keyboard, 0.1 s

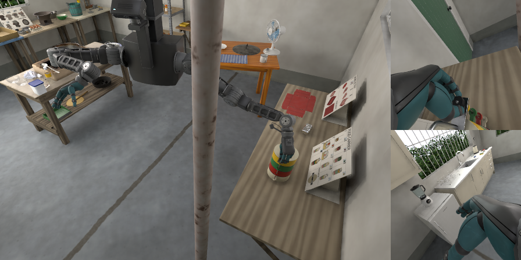R -662 661 943, -4 55 -83, -98 12 13, 96, tips 15 -12 123, 21 106 124, 4 106 125, -13 107 122. L 487 987 864, 1 100 0, -1 0 100, 17, tips 15 -29 124, 23 -62 125, 6 -61 125, -10 -43 56. Base. Camera 1219, 0 66 75, 100 1 0

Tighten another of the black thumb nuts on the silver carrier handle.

L> x15 thumb 1 7 5 index 2 -5 3 middle 0 -3 3
